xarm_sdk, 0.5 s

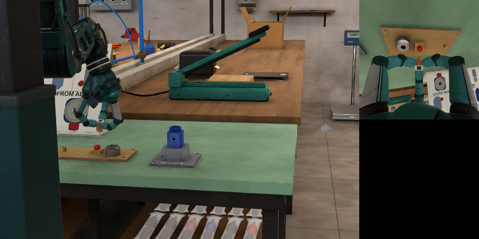R 504 67 83, 29 22 -93, 31 90 31, 15, tips 0 -17 136, 14 8 137, -12 7 135. Base. Camera -844 -527 393, 94 27 -20, 27 -96 -2
arm.set_servo_cartesian([503.6, 66.7, 82.7, 161.4, 10.9, 157.2])
arm.set_gripper_position(85)
arm.move_thumb(0.0, -16.7, 136.2)
arm.move_index(13.9, 8.0, 136.5)
arm.move_middle(-12.5, 7.2, 135.4)
base.move(0.0, 0.0, 0.0)

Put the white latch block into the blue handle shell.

arm.set_servo_cartesian([513.2, 32.4, 90.3, 149.0, 6.3, 112.2])
arm.set_gripper_position(3)
arm.move_thumb(0.0, -11.9, 133.6)
arm.move_index(7.2, 2.2, 131.6)
arm.move_middle(-8.6, 4.3, 132.6)
base.move(0.1, 0.0, 0.0)
